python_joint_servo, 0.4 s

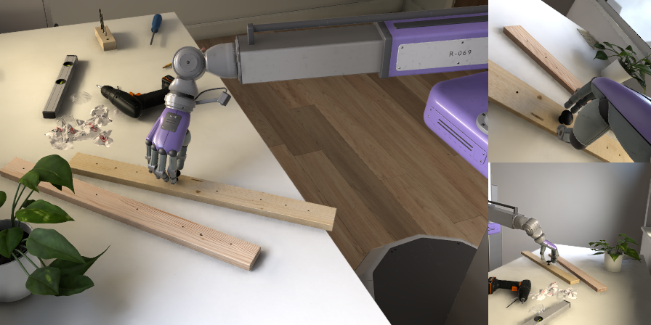R joints -70 84 270 35 -71 -75, 223 768 46, 1 0 -100, -72 70 -1, 32, tips 15 24 122, 21 71 123, 4 71 123, -13 72 120, -28 73 108. Torso joints 578. Camera -674 1044 842, 69 -34 -63, -41 -91 5
arm.servo_j([-1.213, 1.466, 0.270, 0.614, -1.233, -1.301])
arm.gripper.move(0.032)
arm.move_thumb(0.015, 0.024, 0.122)
arm.move_index(0.021, 0.071, 0.123)
arm.move_middle(0.004, 0.071, 0.123)
arm.move_ring(-0.013, 0.072, 0.120)
arm.move_little(-0.028, 0.073, 0.108)
torso.move(0.578)

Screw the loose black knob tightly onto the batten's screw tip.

arm.servo_j([-1.205, 1.473, 0.318, 0.647, -1.498, -1.636])
arm.gripper.move(0.022)
arm.move_thumb(0.015, 0.029, 0.122)
arm.move_index(0.021, 0.068, 0.123)
arm.move_middle(0.004, 0.065, 0.123)
arm.move_ring(-0.013, 0.065, 0.120)
arm.move_little(-0.028, 0.067, 0.108)
